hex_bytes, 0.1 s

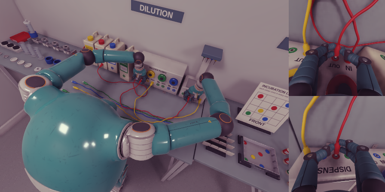R 366 728 606, -8 98 17, -97 -11 23, 7, tips 0 -13 144, 12 10 145, -12 12 146. L 30 728 758, 10 98 18, -96 5 26, 9, tips 0 14 144, 12 -10 146, -12 -13 146. Base. Camera 784, 6 76 64, 100 -8 0

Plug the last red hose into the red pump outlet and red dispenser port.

7EE7FF812800800800FFF8008008008008008008008008007EE7FB815800800800FFF800800800800800800800800800800800800
